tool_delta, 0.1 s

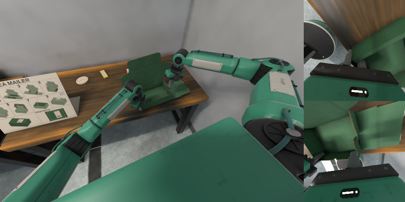R 125 522 538, -14 99 -1, 94 14 31, 0. L -74 624 427, 12 99 6, 39 -10 91, 17. Base. Head -24 52. Camera 1445, 0 79 61, 100 0 0

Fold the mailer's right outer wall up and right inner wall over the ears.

R518553494512501504501 L500501500500500500492 B500500500 E501500
